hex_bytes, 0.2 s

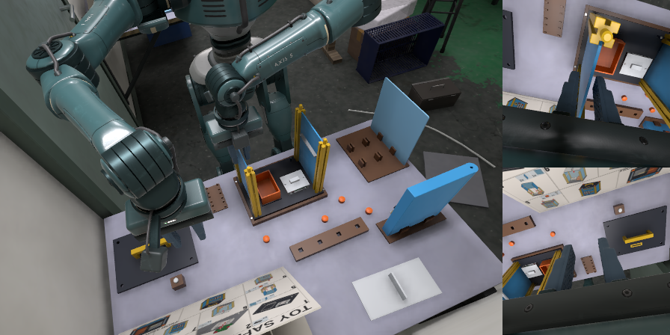R -153 465 196, 0 100 0, -95 0 -30, 32. L -81 556 432, 0 100 -1, 93 0 36, 20. Base. Camera 768, -8 81 58, 100 10 0

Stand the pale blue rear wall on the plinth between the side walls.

800800800800800800B6A7FC81A6A58027FD7F3C91800800800
